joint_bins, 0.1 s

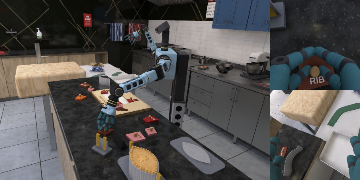R joints -4 79 64 118 83 -101 143, 397 -465 406, 80 -8 -60, -41 -80 -44, 112, tips 19 -66 131, 19 66 131, -19 66 131, -19 -66 131. L joints 97 78 -117 49 -86 49 -68, 456 760 37, 31 36 -88, 76 -65 -1, 0, tips 19 6 131, 19 -7 131, -19 -13 131, -19 13 131. Torso joints 786. Base. Camera 258 1689 612, 2 -94 -34, -100 -4 3

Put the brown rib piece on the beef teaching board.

127 129 129 128 128 128 128 255 128 128 128 128 128 128 128 128 128 128 128 128 152 133 115 138 120 137 130 0 128 128 128 128 128 128 128 128 128 128 128 128 127 128 128 128
